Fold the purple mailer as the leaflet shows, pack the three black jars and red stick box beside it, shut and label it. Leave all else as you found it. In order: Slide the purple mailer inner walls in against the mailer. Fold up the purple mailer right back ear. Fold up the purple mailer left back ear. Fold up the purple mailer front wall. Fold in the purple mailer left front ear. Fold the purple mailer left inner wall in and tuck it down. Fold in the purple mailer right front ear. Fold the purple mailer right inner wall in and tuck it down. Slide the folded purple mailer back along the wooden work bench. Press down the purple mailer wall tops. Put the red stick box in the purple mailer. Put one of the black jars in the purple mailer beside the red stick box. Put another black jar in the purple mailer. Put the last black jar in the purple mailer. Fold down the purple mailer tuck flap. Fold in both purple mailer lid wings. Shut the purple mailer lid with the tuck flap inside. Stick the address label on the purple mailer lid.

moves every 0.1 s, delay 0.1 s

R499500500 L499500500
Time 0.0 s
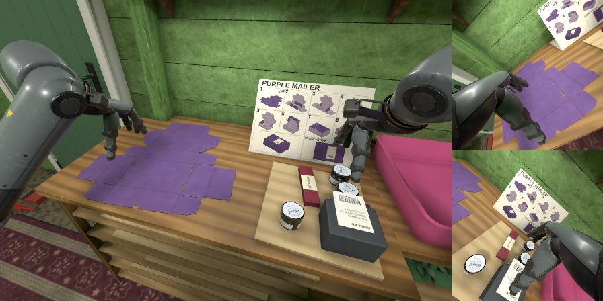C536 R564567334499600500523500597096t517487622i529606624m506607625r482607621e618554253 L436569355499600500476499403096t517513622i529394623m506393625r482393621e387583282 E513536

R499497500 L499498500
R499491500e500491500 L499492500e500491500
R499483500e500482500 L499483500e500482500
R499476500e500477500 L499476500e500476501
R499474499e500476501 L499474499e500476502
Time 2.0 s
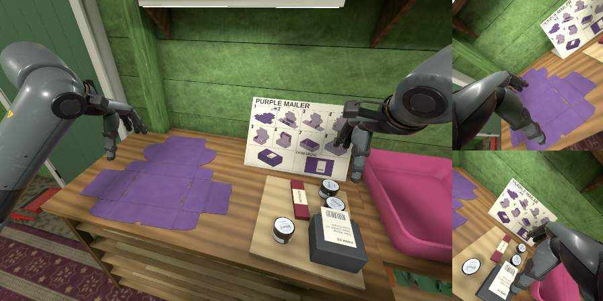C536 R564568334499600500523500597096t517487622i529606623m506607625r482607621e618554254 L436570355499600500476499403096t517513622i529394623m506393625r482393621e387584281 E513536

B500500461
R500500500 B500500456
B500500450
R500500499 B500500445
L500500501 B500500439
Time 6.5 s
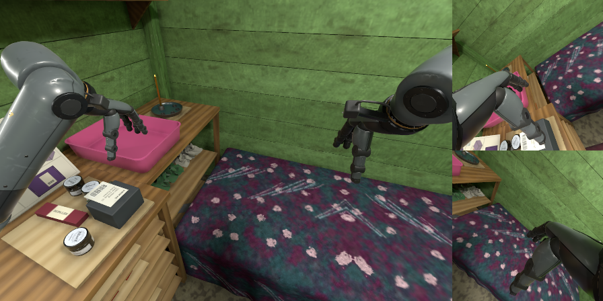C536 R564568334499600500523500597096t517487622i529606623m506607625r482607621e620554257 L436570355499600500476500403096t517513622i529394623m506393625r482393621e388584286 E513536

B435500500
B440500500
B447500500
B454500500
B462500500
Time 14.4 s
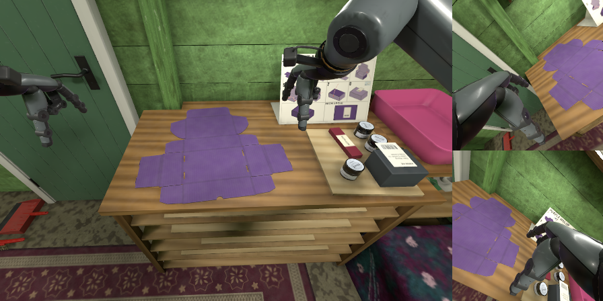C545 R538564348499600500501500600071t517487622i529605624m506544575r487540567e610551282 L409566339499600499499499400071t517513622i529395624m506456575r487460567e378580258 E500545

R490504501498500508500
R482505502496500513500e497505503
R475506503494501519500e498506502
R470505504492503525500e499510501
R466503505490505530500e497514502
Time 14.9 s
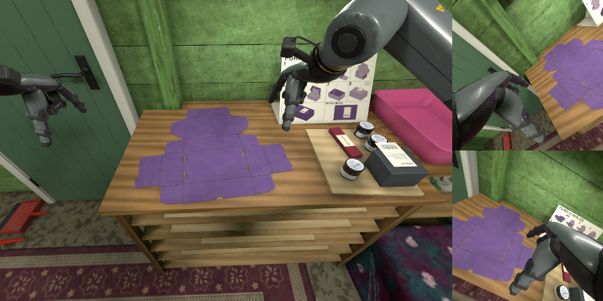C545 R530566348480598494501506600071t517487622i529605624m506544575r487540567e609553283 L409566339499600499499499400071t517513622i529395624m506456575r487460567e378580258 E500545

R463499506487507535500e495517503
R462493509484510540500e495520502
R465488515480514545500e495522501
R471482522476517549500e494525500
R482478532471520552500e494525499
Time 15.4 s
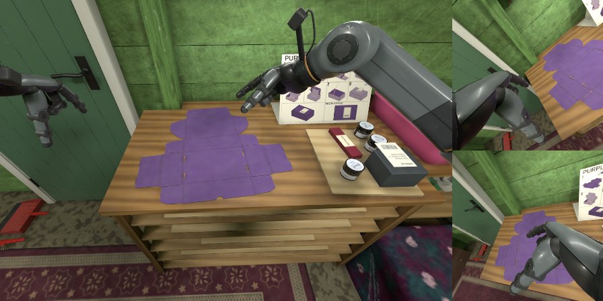C545 R509562353422560481503534594071t517487622i529605624m506544575r487540567e606562284 L409567339499600500499499400071t517513622i529395624m506456575r487460567e378580258 E500545

R496477544467524555500e493526498
R514483557463528557500e491529497
R532495567459531559500e490532495
R551513574456533559500e489531494
R567532576454535560500e488529494
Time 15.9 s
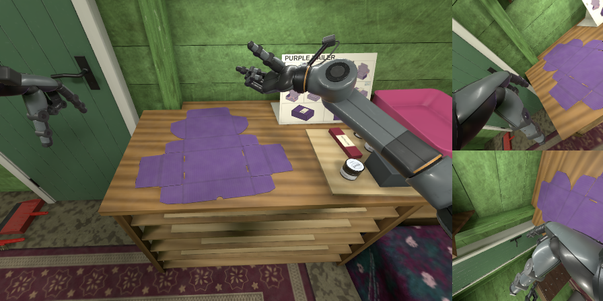C545 R513550384415454527474581553071t517487622i529605624m506544575r487540567e602576284 L409566339499600500499500400071t517513622i529395624m506456575r487460567e378580258 E500545

R579551572453537562500e487527495
R585569563453539565500e485524497
R578577548456537564500
R565578535459535563500
R546568523464533561500
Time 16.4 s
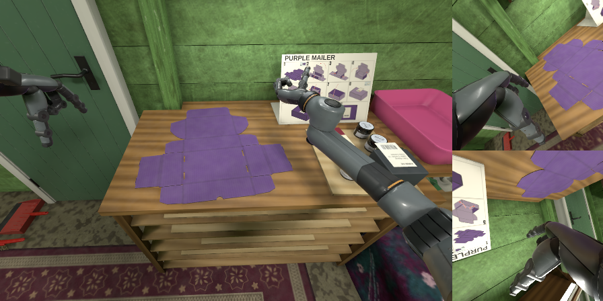C545 R554578417509462592420552530071t517487622i529605624m506544575r487540567e594589282 L409566339499600500499500400071t517513622i529395624m506456575r487460567e378580258 E500545

R526556514468530559500
R508544508471527555500e483493518 L499500499
R494531505475524551500e485487519
R484522502478522547500e485486519
R476516500479521543500e483486518
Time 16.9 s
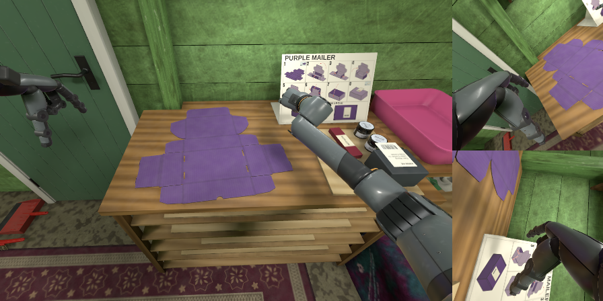C545 R566610424547558566428483567071t517487622i529605624m506544575r487540567e585588290 L409566339499600500499500400071t517513622i529395624m506456575r487460567e378580257 E500545

R472511498480518538500e484486516
R470507496482516533500e486487514
R471504494484514527500e488488511
R474502494486512523500e489489510
R478500495488509518500e491490508
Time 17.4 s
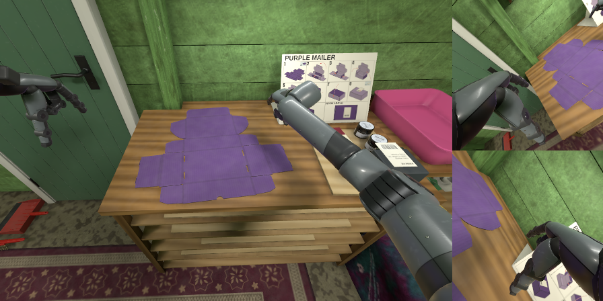C545 R550616421513595530467475591071t517487622i529605624m506544575r487540567e577581298 L409566339499600499499499400071t517513622i529395624m506456575r487460567e378580257 E500545

R483500495491506513500e494494506
R489500496493505509500e496496503 L501500501
R494500498496503505500
R498500499499501502500
R499500500 L499501499
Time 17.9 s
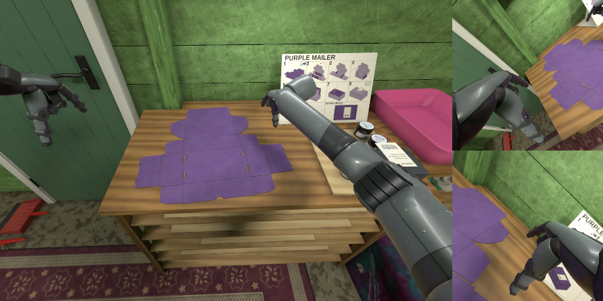C545 R543616419497599517480483597071t517487622i529605624m506544575r487540567e574578301 L409566339499600499499499400071t517513622i529395624m506456575r487460567e378580258 E500545

hold
hold
R500507500t500503501i499492502 L508517513502501500500t500497501i499508501e499500496
R500514500500499500500t500508502i499486502 L516534527504502500500t500492502i499514502e501505496
R500518500t500512501i499485498 L519542533504503500500t500488502i499516498
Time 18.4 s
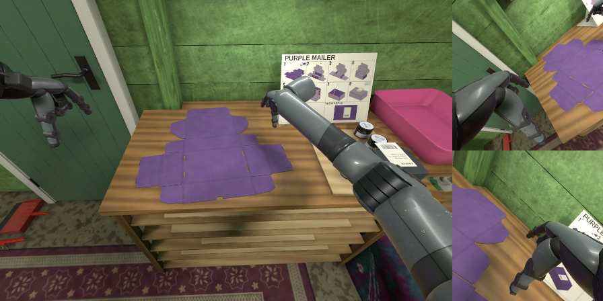C545 R542617419496598517480482596069t517488622i529603624m506544575r487540567e574578301 L410569341499600501498500400069t517512622i529397624m506456575r487460567e378580257 E500545

R500516501t500511501i499489495 L519542533505504499500t500489501i499513493
R500515500t500510497i500490488 L519542533505504499500t500490497i499512486
R500513499t500510491i499490486 L519542533505503499500t500491492i500509487
R500511499t500513485i500496493 L519542533506503500500t500489486i500503493
R500511500t500510488i500498497 L519542533506503500500t500488490i500501500
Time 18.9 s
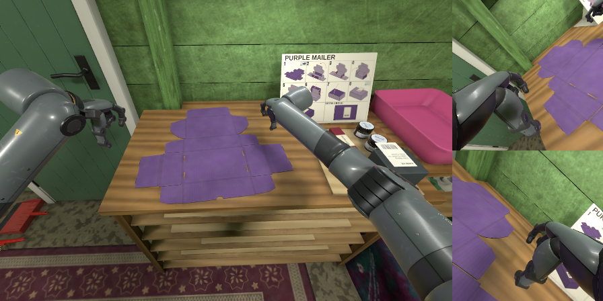C545 R542626419496598517480483596037t517508618i527579611m506544575r487540567e572581301 L421592360501600508492508401037t517493619i527422611m506456575r487460567e382587260 E500545

R501511501t500507501i500493498m500500498r500500498 L517541534505503499500t500487500i499510497m500500498r500500498
R500510500t500498501i500498498m500500499r500500499 L515539535504503499500t500499497i500501498m500501500r500500499
R500509500t500502499i500499500 L512537537504503500500t500499499i500502500m500500499
R500510500t500500494i500503500m500500501r500500501 L508534540504502500500t500503495i501495500m500500501r500500501
R500509500 L503531544503501500500t500501496
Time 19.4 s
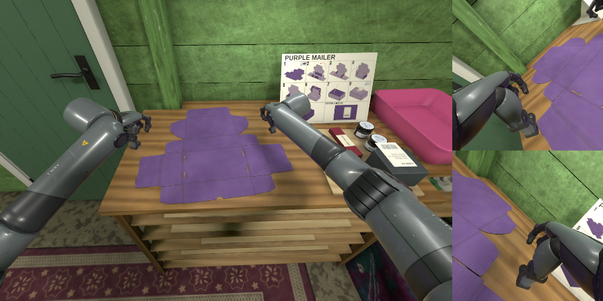C545 R542631419496598517480482596028t517515611i527576610m506544574r487540566e570582300 L429613379502599515486515402026t517484611i527425610m506456574r487460566e390594267 E500545

R500509499i500501499 L499528547502501500500i500498499
R501509500 L496526544i500499500
R500509500 L495525537
R500509500 L496526525
R500509499 L499528514
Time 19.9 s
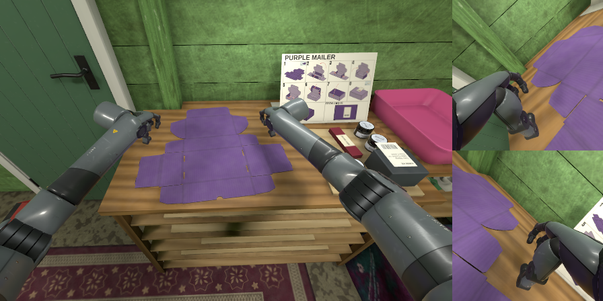C545 R542635419496598517480482596029t517515608i527577609m506544575r487540567e568583300 L427626399502599516485516402028t517484608i527423609m506456575r487460567e402593282 E500545

R500508499 L500530506
R500508499 L500528501
R500505500 L500518499
R500502500
L500500500
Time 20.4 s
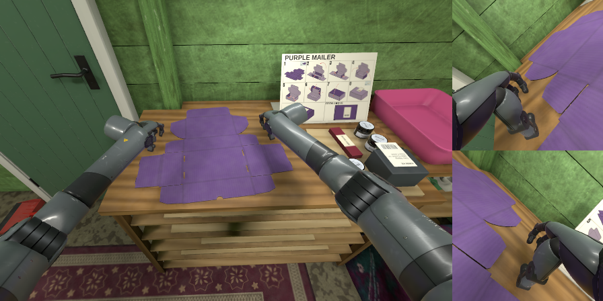C545 R542639419496598517480483596029t517515608i527577609m506544575r487540567e566584300 L427639403502599517485517403028t517484608i527423609m506456575r487460567e407596283 E500545

hold
Li499507503
hold
Li499513495
Li499513494
Li499512494
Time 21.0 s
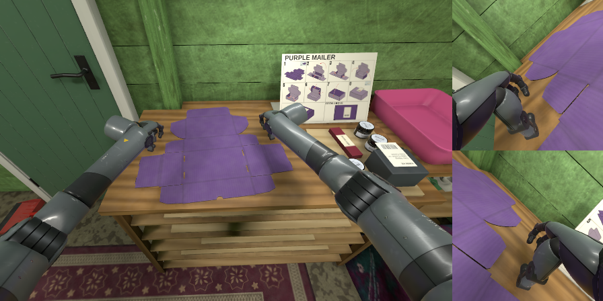C545 R542639419496598517480483596029t517515608i527577609m506544575r487540567e566584300 L427639403502598517486517403023t517484608i526434608m506456575r487460567e407596284 E500545

Li499511493
Li499511492
Li499510492
Li499509491
Li500508490
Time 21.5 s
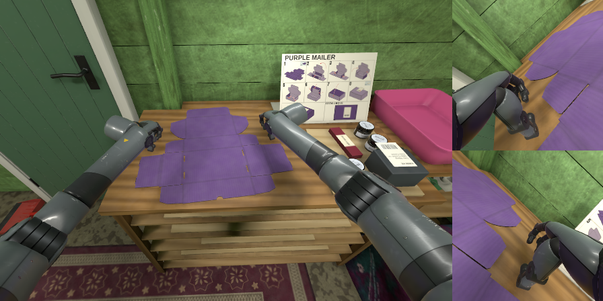C545 R542639419496598517480482596029t517515608i527577609m506544575r487540567e566584300 L427639403502598517486517403014t517484608i524451597m506456575r487460567e407596284 E500545

Li500507490
Li500506490
Li500505490
Ri499493503 Li500504490
Li500503490
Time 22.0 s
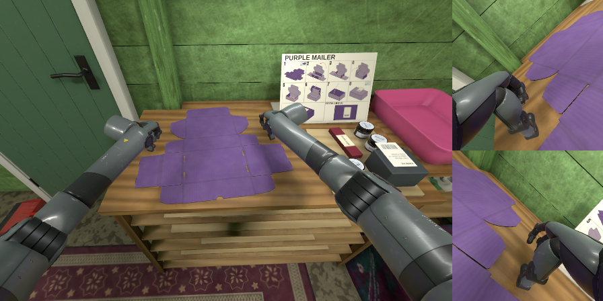C545 R542639419496598517480482596029t517515608i527577609m506544575r487540567e566584300 L427639403502598517486517403009t517484608i524461582m506456575r487460567e407596284 E500545

Ri499487495 Li500501491
Ri499487495
Ri499488494 Li500498495
Ri499489493 Li500497496
Ri499489492
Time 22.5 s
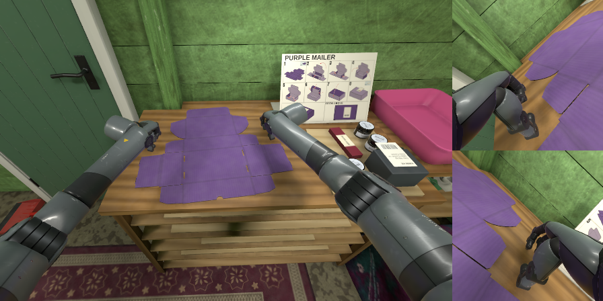C545 R542639419496598517480482596020t517515608i525559605m506544575r487540567e566584300 L427639403502598517486517403009t517484608i524462568m506456575r487460567e407596284 E500545

Ri499490492 Li500497497
Ri499491491
Ri500492491 Li500498498
Ri500493490
Ri500494490
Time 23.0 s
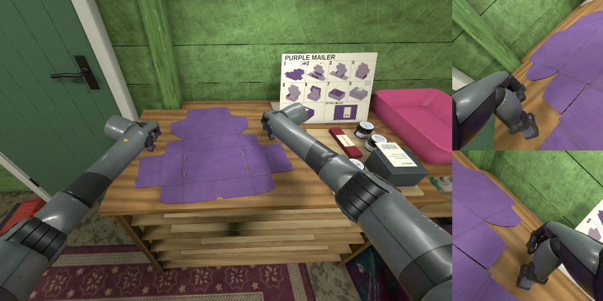C545 R542639419496598517480482596012t517515608i524544591m506544575r487540567e566584300 L427639403502598517486517403011t517484608i525458564m506456575r487460567e407596284 E500545

Ri500495490
R500501500i500496490 L500502500
R500507500i500496490 L500508500
R499513500i500498491 L500513501
R499514500i500500493 L500514501
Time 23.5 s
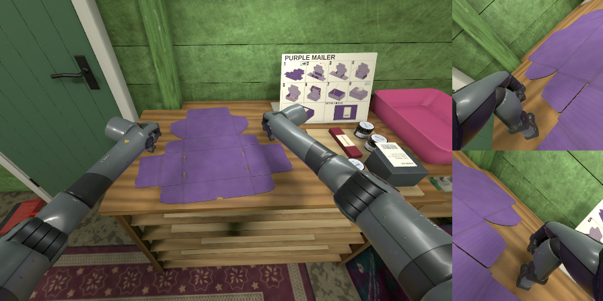C545 R542640419496598517480482596009t517515608i524537576m506544575r487540567e566584301 L427641403502598517486517403011t517484608i525458564m506456575r487460567e407596284 E500545

R500510500i500502495 L499510500
R500506500i500503496 L499507499
Ri500503497
Ri500503497
Ri500503497
R501505500 L500506500
